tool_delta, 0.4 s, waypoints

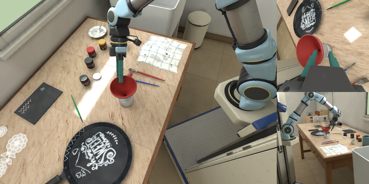R -104 554 402, -7 81 -59, -34 54 77, 34. Camera 683, -3 86 51, 100 4 0

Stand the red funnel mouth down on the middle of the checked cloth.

R500501504500500500500
